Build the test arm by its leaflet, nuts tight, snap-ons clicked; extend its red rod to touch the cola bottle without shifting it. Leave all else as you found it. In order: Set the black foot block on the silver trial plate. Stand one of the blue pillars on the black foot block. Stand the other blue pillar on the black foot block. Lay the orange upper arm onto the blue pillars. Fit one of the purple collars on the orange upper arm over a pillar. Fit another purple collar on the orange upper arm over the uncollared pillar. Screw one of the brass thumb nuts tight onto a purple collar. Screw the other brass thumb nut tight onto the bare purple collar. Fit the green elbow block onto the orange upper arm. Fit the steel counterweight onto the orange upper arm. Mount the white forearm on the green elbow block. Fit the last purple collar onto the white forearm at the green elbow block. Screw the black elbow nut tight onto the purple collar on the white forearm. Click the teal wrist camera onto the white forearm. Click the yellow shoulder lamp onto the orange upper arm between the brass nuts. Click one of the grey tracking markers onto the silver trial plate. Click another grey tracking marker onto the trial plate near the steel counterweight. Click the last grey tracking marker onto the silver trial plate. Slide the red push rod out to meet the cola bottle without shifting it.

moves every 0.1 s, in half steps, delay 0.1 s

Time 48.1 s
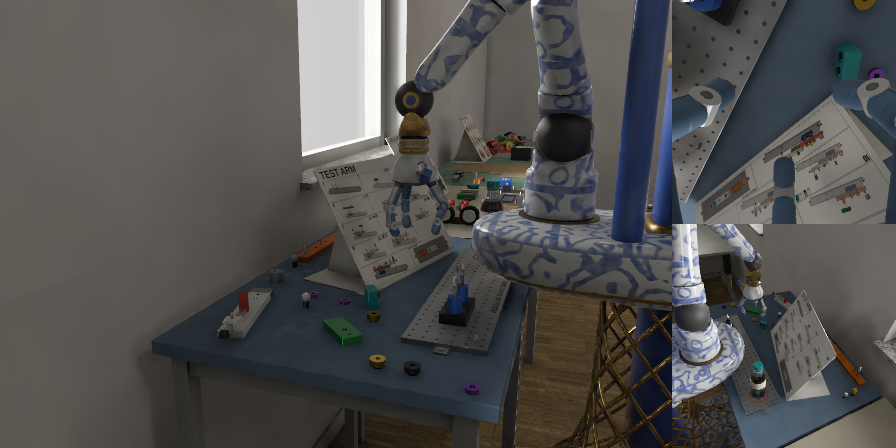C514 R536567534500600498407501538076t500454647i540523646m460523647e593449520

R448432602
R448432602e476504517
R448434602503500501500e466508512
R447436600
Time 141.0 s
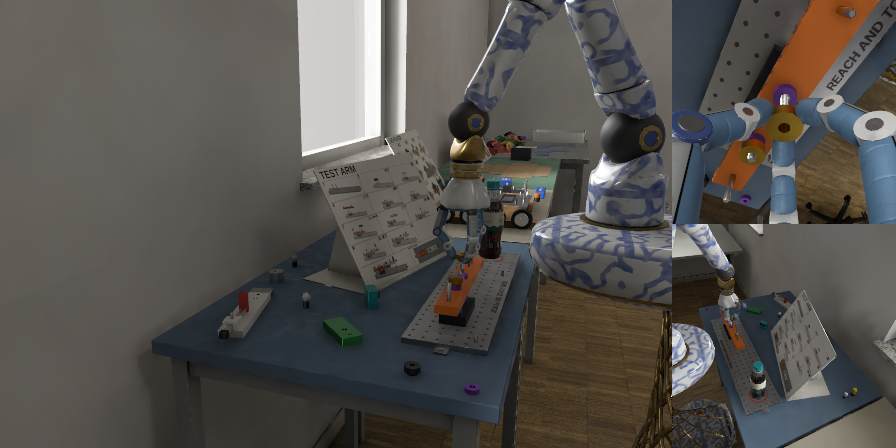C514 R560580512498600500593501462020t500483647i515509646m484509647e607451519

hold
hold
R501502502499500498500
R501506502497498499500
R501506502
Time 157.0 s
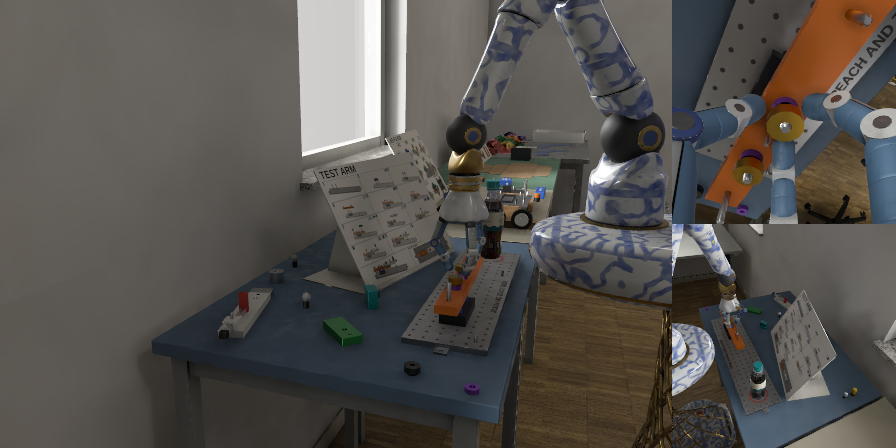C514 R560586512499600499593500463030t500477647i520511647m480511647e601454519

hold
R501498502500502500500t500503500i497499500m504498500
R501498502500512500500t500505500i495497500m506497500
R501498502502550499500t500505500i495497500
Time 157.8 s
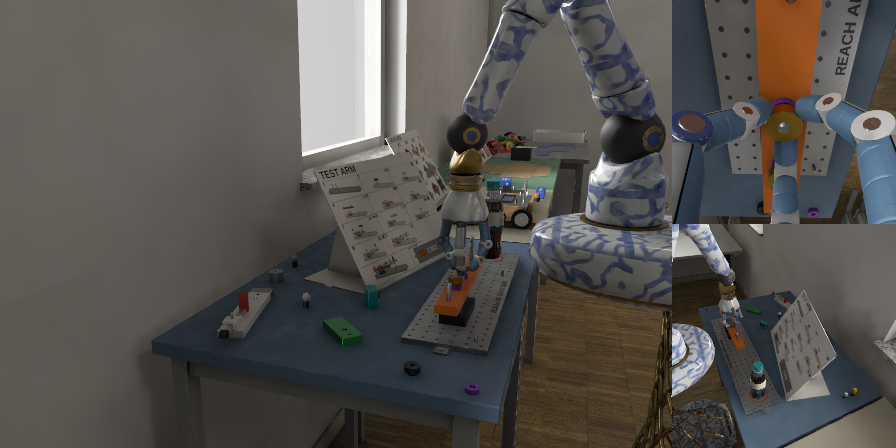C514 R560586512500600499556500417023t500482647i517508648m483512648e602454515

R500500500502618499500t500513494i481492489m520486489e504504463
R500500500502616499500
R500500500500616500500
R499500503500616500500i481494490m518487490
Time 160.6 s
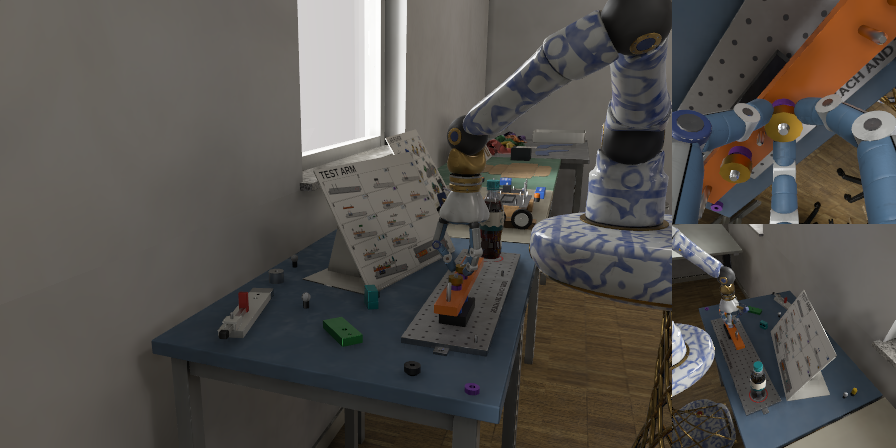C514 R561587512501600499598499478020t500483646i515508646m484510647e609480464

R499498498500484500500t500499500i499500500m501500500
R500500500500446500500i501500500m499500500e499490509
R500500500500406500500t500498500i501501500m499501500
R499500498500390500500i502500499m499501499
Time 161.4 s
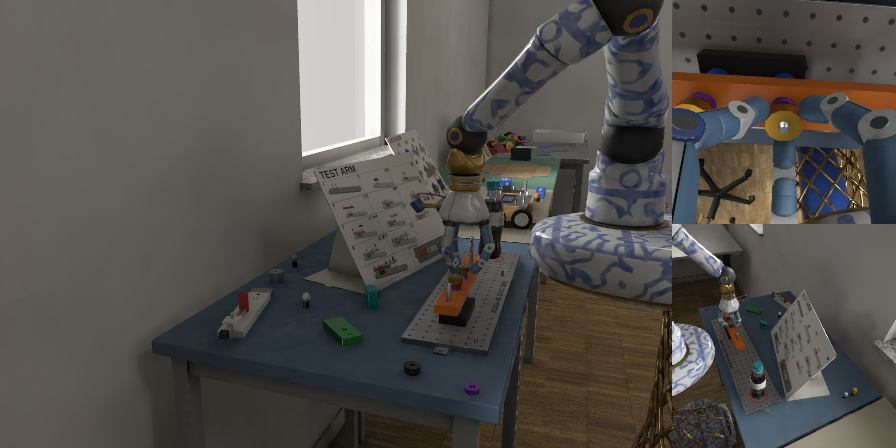C514 R561587512501600499559500581028t500479646i519510646m480512647e608470474

R503498501500388500500t500499501m500500499e498470537
R502498499500386500500t500498501m500499500
R500500500500386500500
R500500500498388501500i500501500e495476542
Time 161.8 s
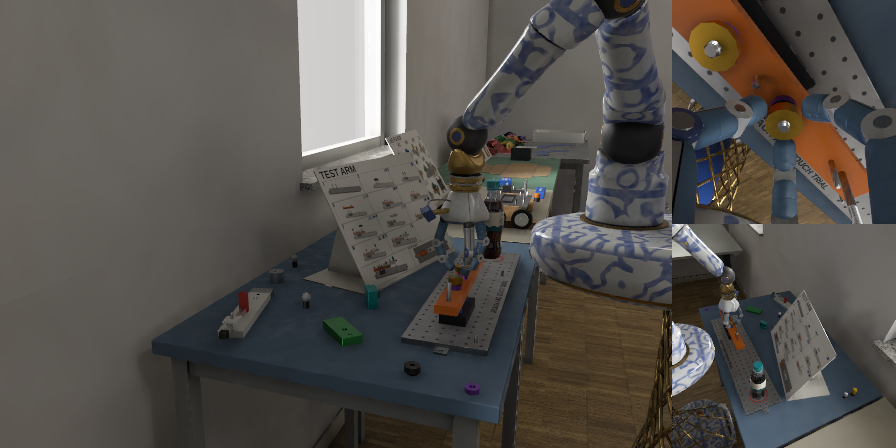C514 R561587512501600499487501599030t500477646i520511646m479512647e607465481

R501498502498388501500
R503498501500386500500
R501500502500386500500
R500500500500388500500e493486534
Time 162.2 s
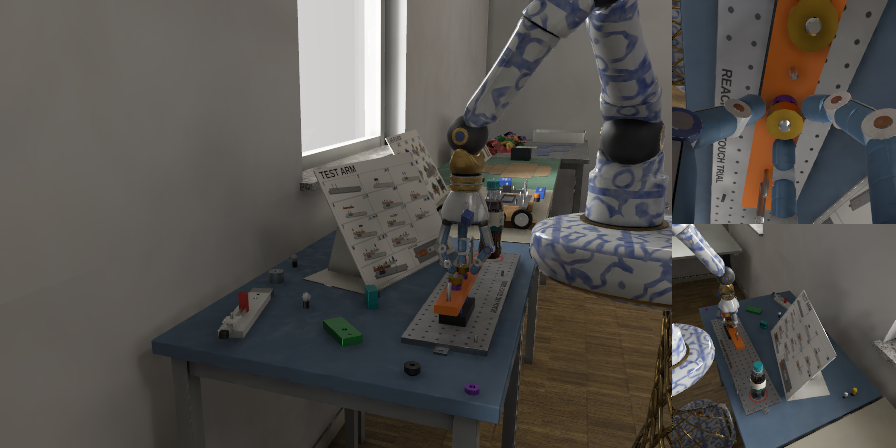C514 R561586512500600499416501554031t500477647i520512646m479512647e606460491

R500500500500388500500
R500500500500386500500
R501498502500388500500
R501498502500388500500e496492531
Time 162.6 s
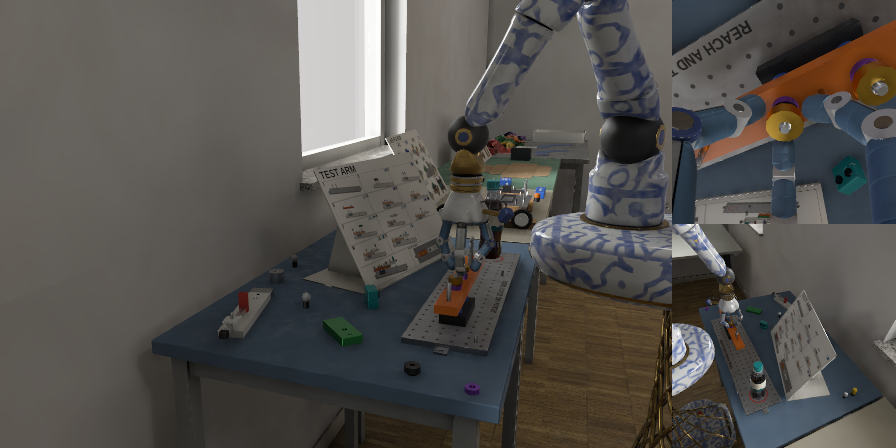C514 R561586512500600499408499460031t500477647i520512646m479512647e604456501

R500500500500388500500
R500500500500388500500
R499500503500388500500
R501500502500386500500
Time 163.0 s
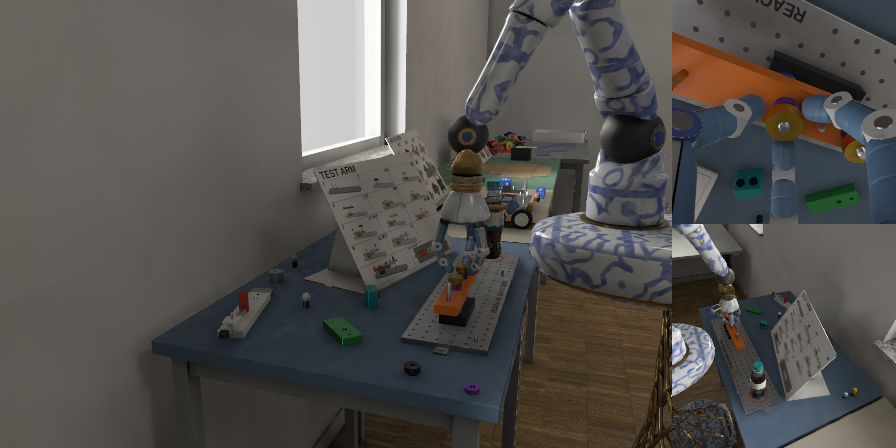C514 R561586512499600499470499404031t500477647i520512646m479512647e603454509

R500498500500386500500e498498524
R498498501500388500500
R497500499500388500500
R498500501500388500500
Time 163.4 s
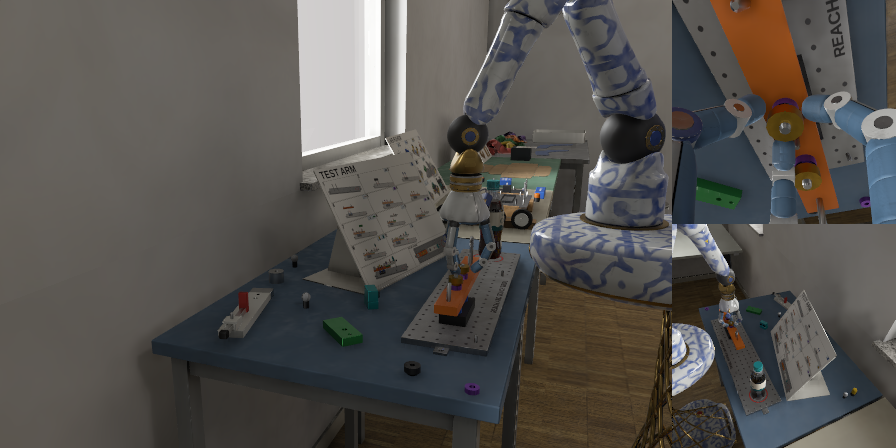C514 R560586512499600499545500411031t500477647i520512646m479512647e602454513

R500500500500396500500
R502500499500436500500
R500500500500478500500
hold
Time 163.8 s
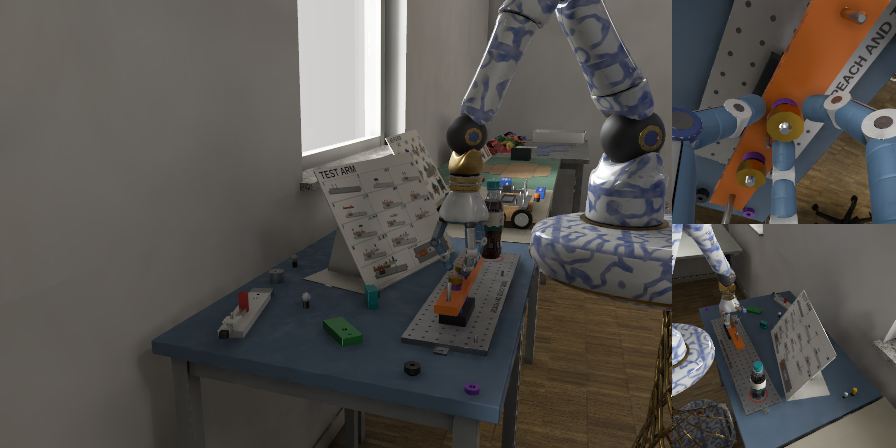C514 R560586513499600500592501461031t500477647i520512646m479512647e601454519

hold
Rt500503500i498499500m504498499
R502498499500512500500t500505500i496498500m505497499
R502498499500552500500e504500482
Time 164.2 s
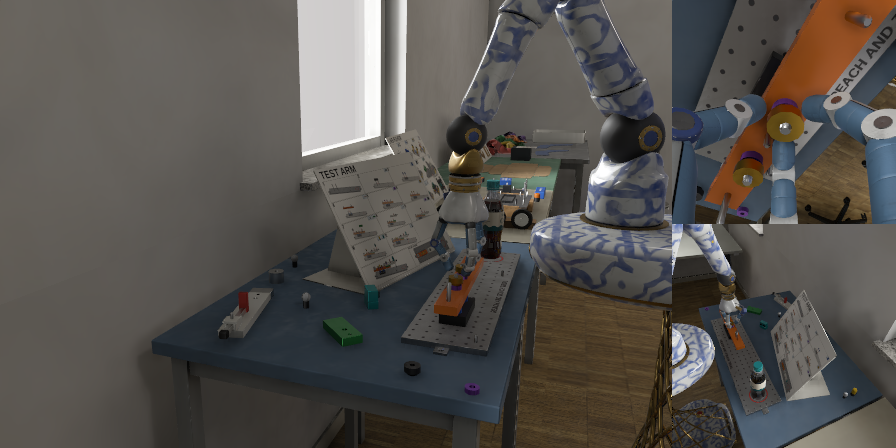C514 R560586512499600500591501459027t500479647i518511646m481511647e601454519

R503500501500592500500t500505500i496497500m501500500
R501500502500610500500t500501500i496497500
R500500500500614500500t500504498i496498498m504497498
R499500498500616500500t500507496i490496494m512492494e505504465
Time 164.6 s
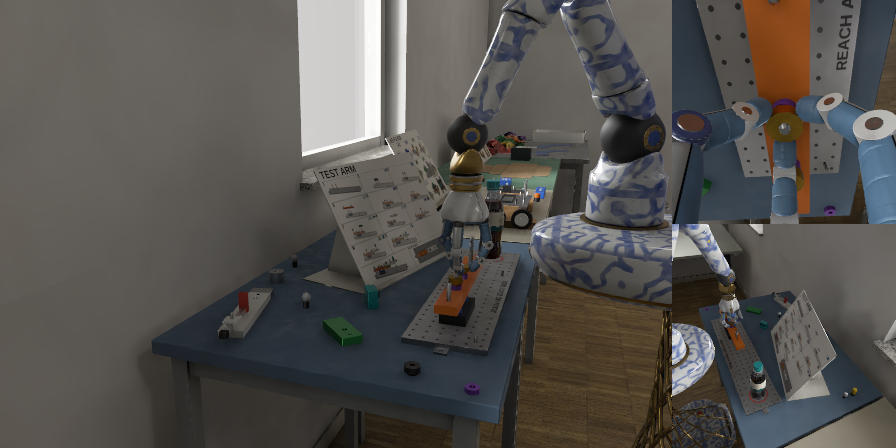C514 R560586513499600499546500411023t500482647i517508647m482512647e602454514

R500500500500616500500t500512494i484493491m517489491
R500500500500616500500i483492491
R500498500500616500500i484493492
R500498500500616500500e506508462
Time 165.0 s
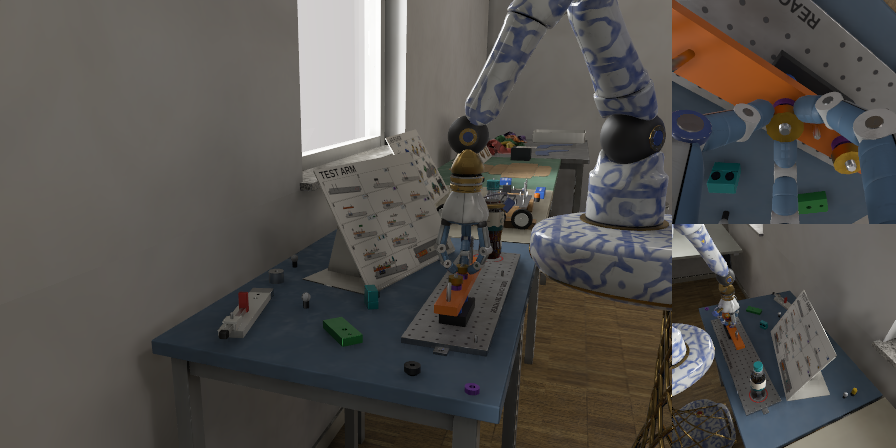C514 R561586512499600499460499408020t500484645i517507646m484511646e603455508

R500498500500616500500
R500498500500616500500i483494492
R500500500500616500500
R500498500500616500500
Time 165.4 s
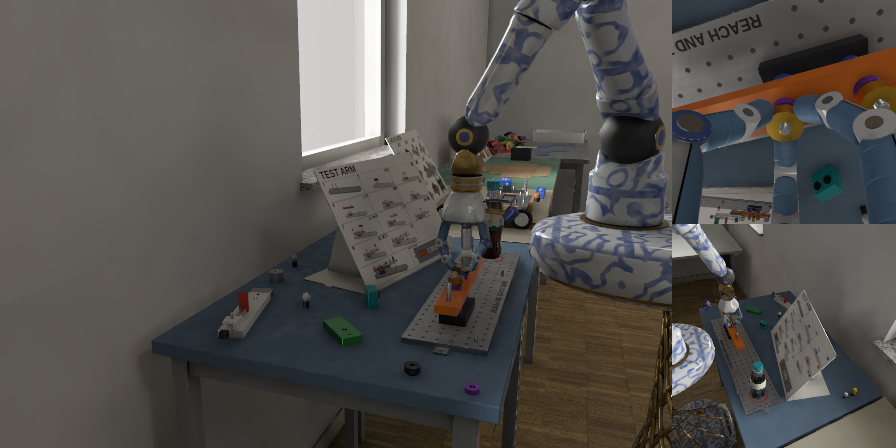C514 R561587512500600499401500484020t500483646i517507646m484511646e605457498

R500498500499616498500e506516456
R501500502499616498500
R501500502500616500500
R501498502502616499500e508522455
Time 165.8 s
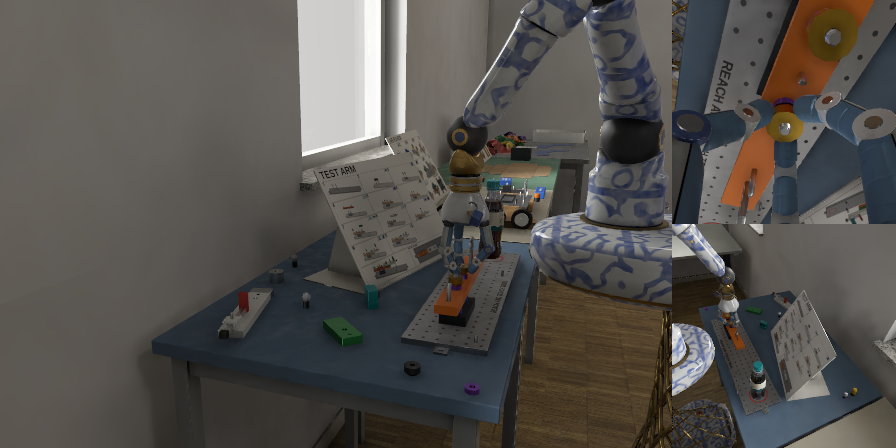C514 R561587512501600499419501558020t500483646i517507646m484511646e605460491

R501498502502616499500
R501500502500616500500i483496492e508526455
R501500502500616500500
R503498501500616500500
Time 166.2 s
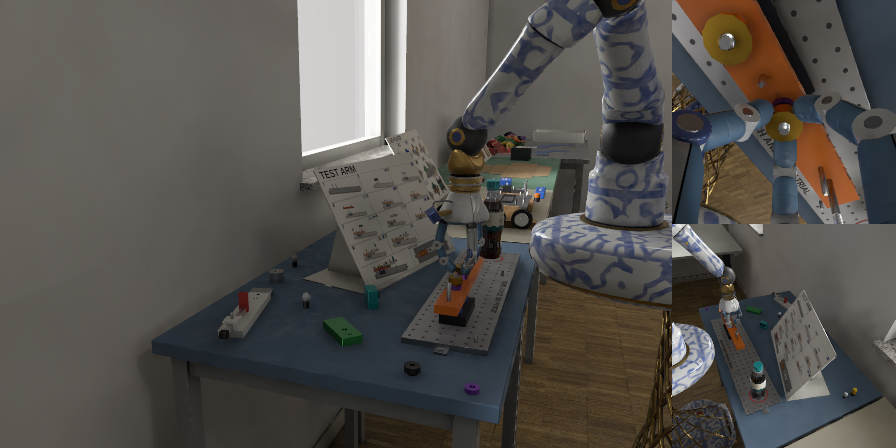C514 R561587512501600499505501600020t500483646i516507646m484510646e607467479

R503500501500616500500e507532458
R503500501500616500500
R503498501501616497500
R503500501499616498500e504536461
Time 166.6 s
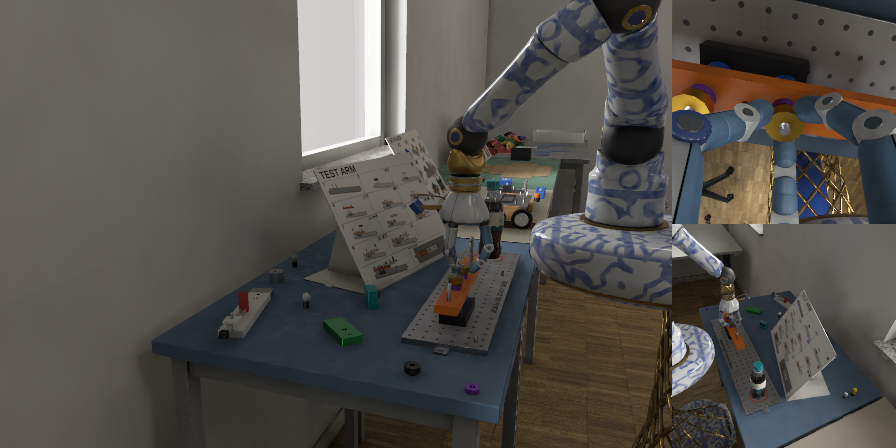C514 R561587512501600499581500559020t500483646i516507646m484510646e608473471

R503500501500614500500
R503498501502602499500
R502498499499584498500
R502500499500550500500
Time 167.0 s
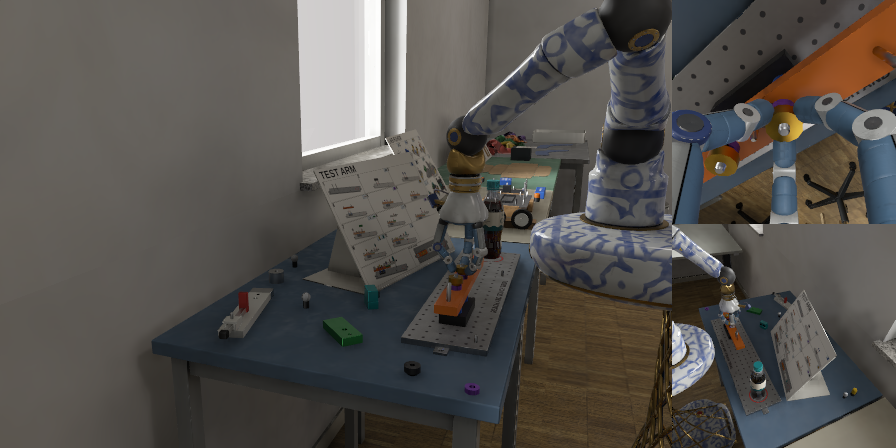C514 R561587512501600499599499486020t500483646i516507646m483510646e609480465

Re503510490
R502498499500502500500
hold
Rt500508496i488496494m512493493
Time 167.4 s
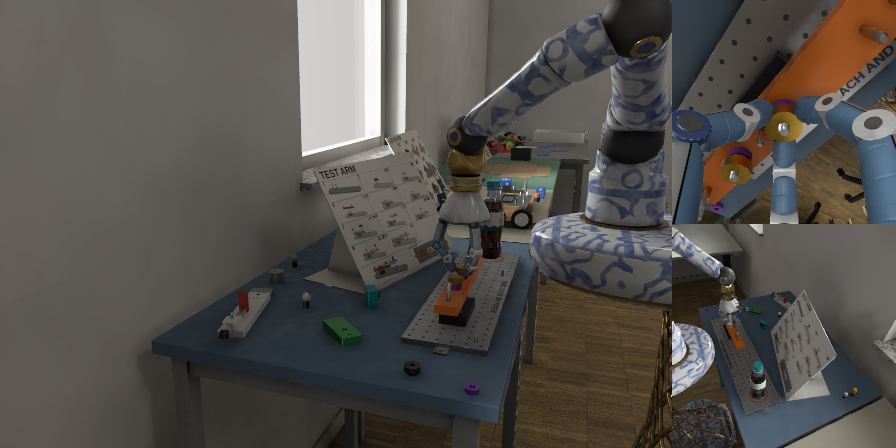C514 R561587512501600499598499478020t500483646i516507646m483510646e609481463

R502498499500494500500t500503499i496499498m504497498
R502498499500484500500t500499500i501500500m499500500
R500500500500446500500t500499500i501501500m499501500
R499500498500406500500t500499500i501501500m499502500
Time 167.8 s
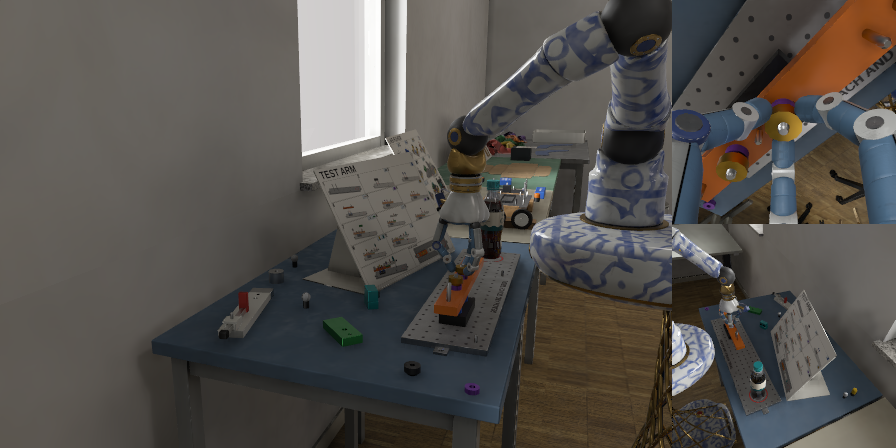C514 R561587512501600499599499489023t500481646i517508646m482510646e609480464

R501498497500388500500t500498500i502501500m498502500e498470526
R502498499500386500500t500498499i502501500
R500500500500386500500m499501500
R500500500500386500500
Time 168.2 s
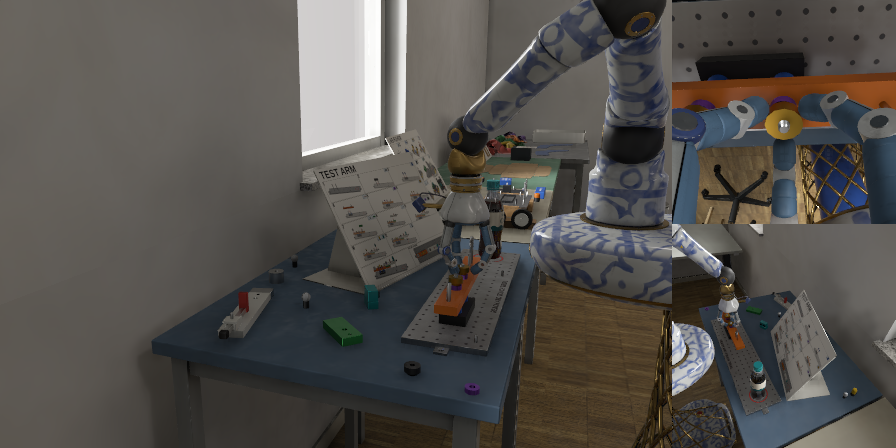C514 R561587512501600499575500566028t500479646i519509646m480512647e608474470

R500498500500386500500i501501500e498470537
R502498499500386500500t500499501
R502500499500386500500i501502500
R501500502500386500500t500499501e494474540
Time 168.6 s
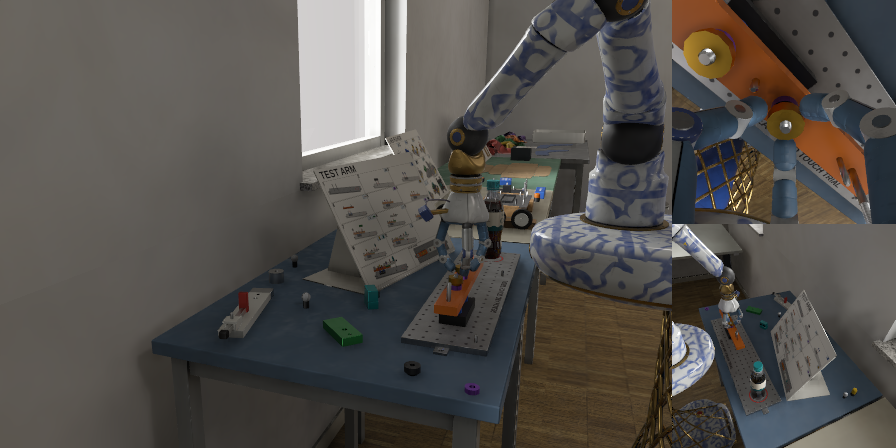C514 R561587512501600499486501599029t500478646i520510646m480512647e607465481

R500498500498386501500
R500498500498388501500t500499500
R501500502500388500500e494482538
R501500502500386500500
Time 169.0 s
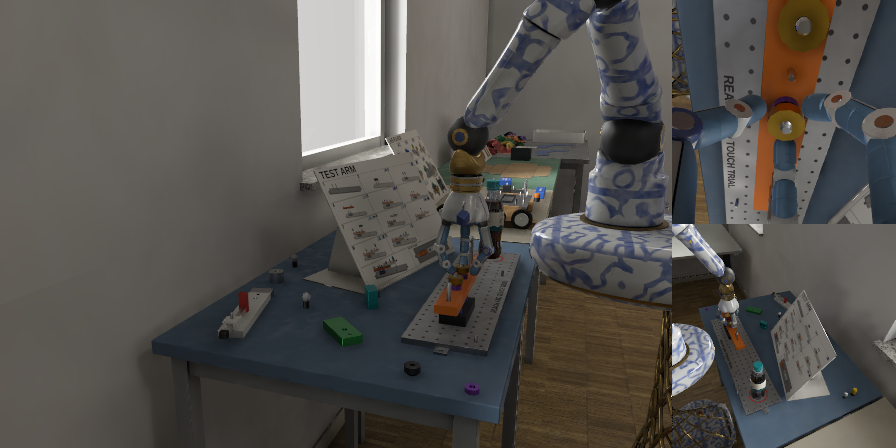C514 R561587512500600499422501562030t500477647i520511646m480512647e606461488

R500500500500386500500
R501498502500386500500e495486535
R500498500500386500500
R500500500500386500500
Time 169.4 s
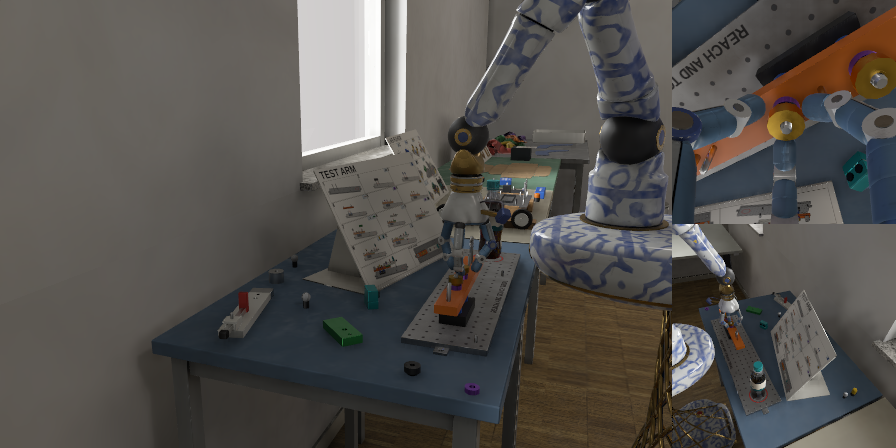C514 R561587512500600499405500469031t500476646i521511646m480512647e604457499

R501500502500388500500
R501500502500388500500e495494529
R500498500500386500500
R498498501500386500500
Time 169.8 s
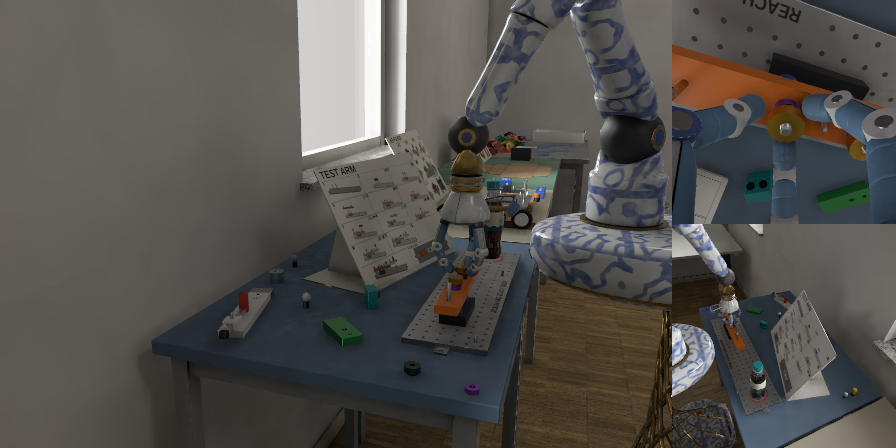C514 R561587512500600499453499412031t500476646i521511646m480512647e604455504

R499500503500388500500
R500500500500388500500
R500500500500388500500e496498525
R500500500500394500500
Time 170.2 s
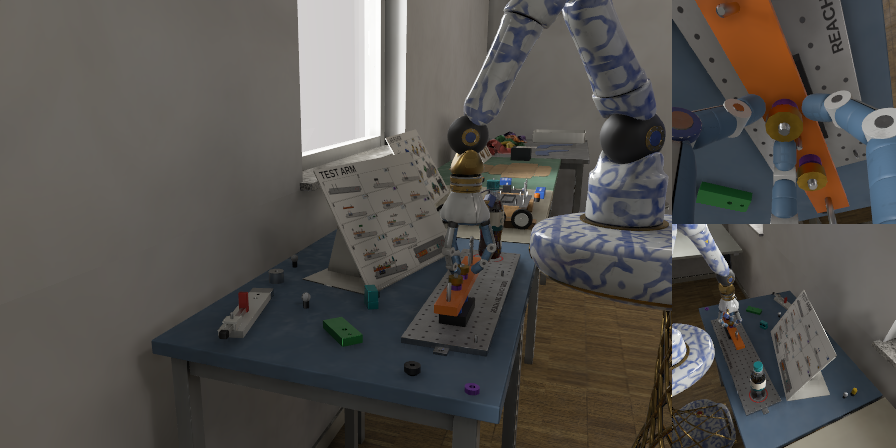C514 R560586512499600499537500407031t500476646i520511646m480512647e602454512

R500498500500434500500
hold
R500500500500498500500
hold
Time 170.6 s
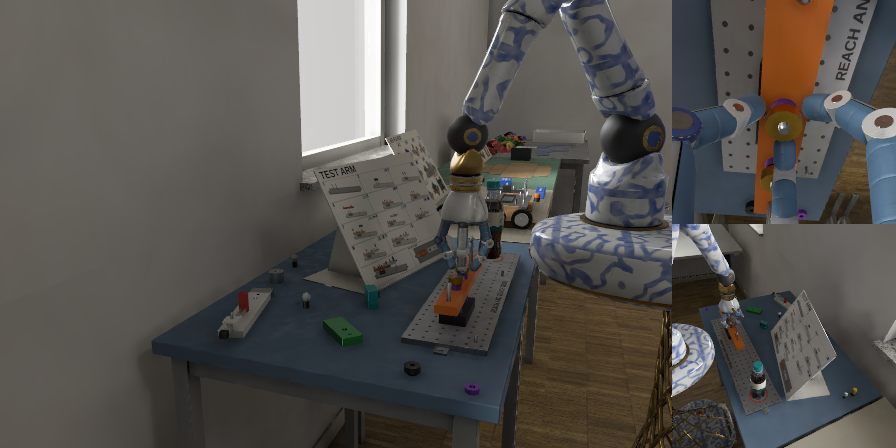C514 R560586512499600500571500429031t500476646i520511646m480512647e602454515

Rt500502500i498499500m502498500
R500500500500502500500t500505500i496498500m504497500
R500502500500512500500
R500502500500550500500t500505500i496498500m504497500
R500500500499592498500t500505500i496498500m500499500
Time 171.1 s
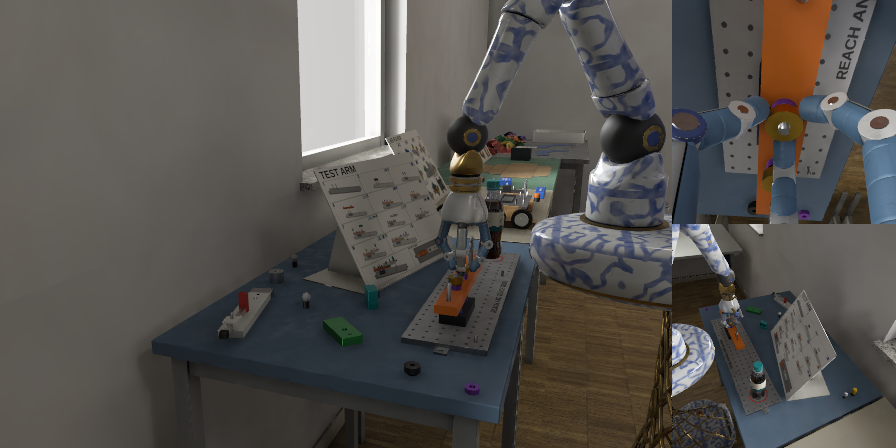C514 R560587512499600500564500423024t500481647i518510646m482511647e602454514

R500498500500610500500t500501500i499500500m501499499e504504467
R500500500500616500500t500510495i486493493m515490492
R502500499500616500500t500520488i472485481m528483481
R502500499500616500500t500528482i465481472m535478472
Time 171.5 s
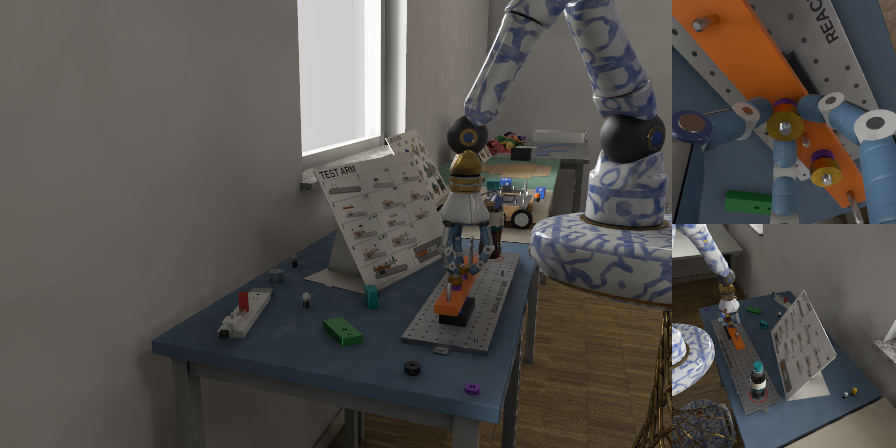C514 R560587512500600499486499401021t500483646i517509647m484511647e603455508

R502500499500616500500e506508462
R500498500500612500500
R500498500500592500500m532478473
R500498500499570498500
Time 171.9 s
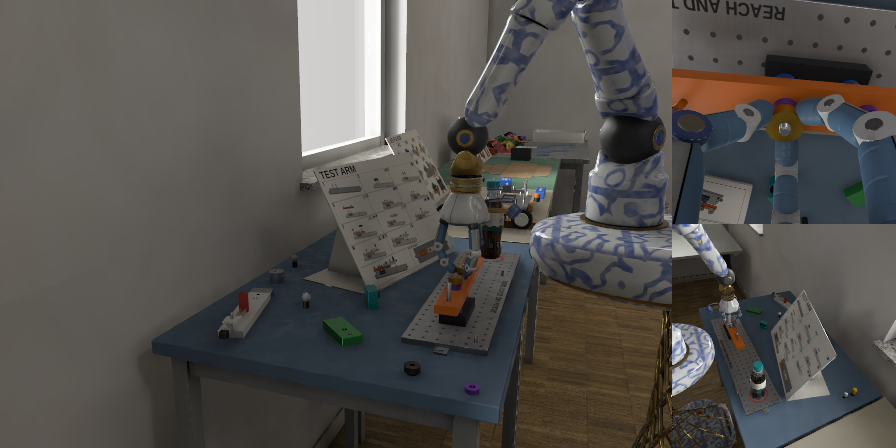C514 R561587512500600499421499439019t500484646i515509646m486511646e603456502

R500498500499560498500
R500498500500558500500
R500498500500558500500e506508475
R500498500502558499500
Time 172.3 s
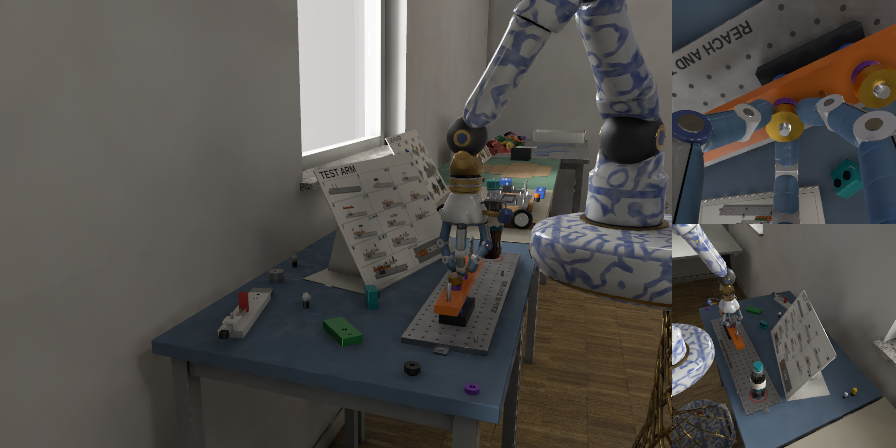C514 R561587512500600499401500485019t500484646i515509646m486511646e604457498

R499498498502558499500
R500498500500558500500m531477473
R500498500500558500500
R500498500500558500500
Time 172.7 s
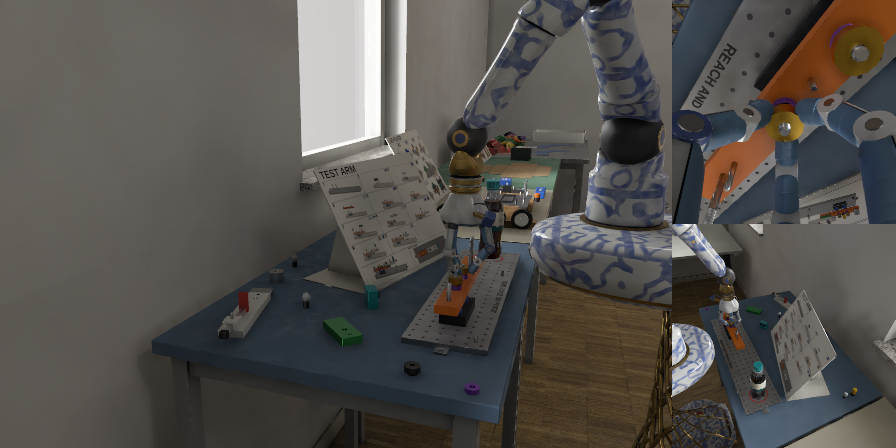C514 R561587512501600499404501529019t500484646i515509646m486511646e605459492

R500498500500558500500
R500498500500560500500
R499498498500560500500m530476474e506512473
R500498500500560500500
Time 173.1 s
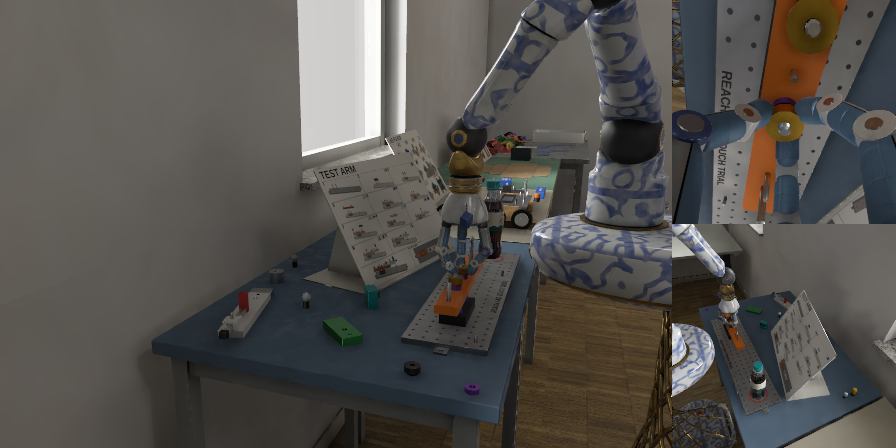C514 R561587512501600499431502572019t500483646i516508646m486511646e605462486

R499498498500558500500
R499498498500558500500
R497498499500560500500i465484473m528473474
R497498499500558500500e506516473
